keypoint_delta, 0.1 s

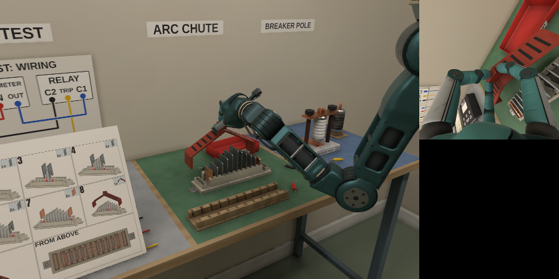R 36 316 931, -39 52 76, 25 85 -46, 20, tips 0 -6 145, 22 13 152, -20 12 152. Base. Camera 1361, 0 38 93, 100 1 0

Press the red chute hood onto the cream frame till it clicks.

R526506474502520487496494500t500501500i474487485m526487484 B500500500
